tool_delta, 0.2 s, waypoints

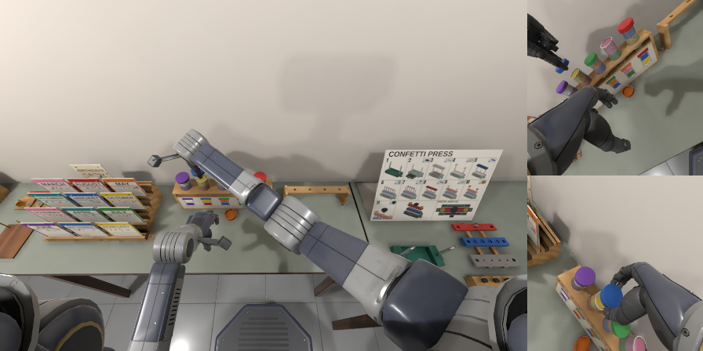R -230 562 464, 0 100 0, -38 0 92, 42, tips 15 17 124, 24 75 125, 6 74 125, -10 43 56, -22 41 51. L -172 658 265, 0 100 0, -5 0 -100, 75, tips 15 -1 125, 24 -92 125, 6 -92 126, -10 -40 66, -21 -39 59. Base. Head 0 52. Camera 1588, 0 79 61, 100 0 0

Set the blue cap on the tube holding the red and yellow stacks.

R499499509501503500485t501514498i499494499m500494498r500500500l501500501 L500500500500500500499t500500500i500500500m500500500r500500500l500500500 B500500500 E500500
